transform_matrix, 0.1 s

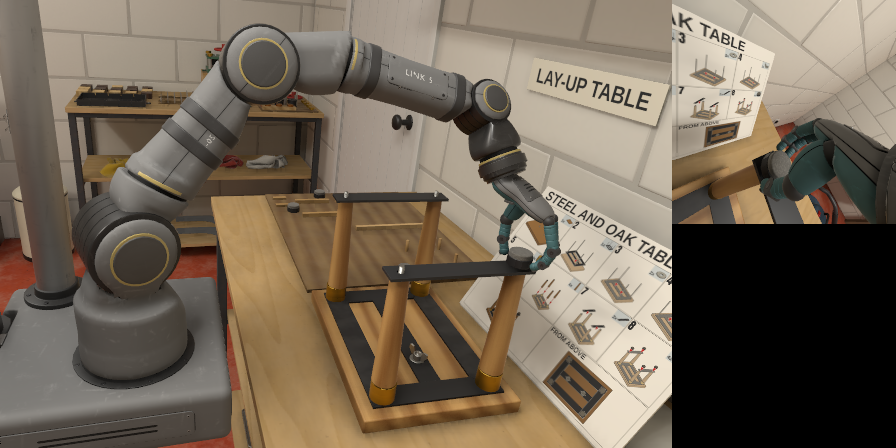R 585 -52 262, -1 0 -100, 44 -90 0, 40, tips 13 12 104, 20 64 105, 4 65 105. Base. Camera 124 -592 571, 29 87 -40, 96 -28 9
matrix: 0.898 0.440 -0.006 0.585 0.440 -0.898 0.002 -0.052 -0.004 -0.005 -1.000 0.262; gripper: 0.040; thumb: 0.013 0.012 0.104; index: 0.020 0.064 0.105; middle: 0.004 0.065 0.105
base: 0.000 0.000 0.000

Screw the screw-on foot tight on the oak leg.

matrix: 0.468 0.884 0.000 0.584 0.884 -0.468 0.004 -0.050 0.003 -0.001 -1.000 0.262; thumb: 0.012 0.012 0.104; index: 0.020 0.065 0.105; middle: 0.005 0.066 0.105
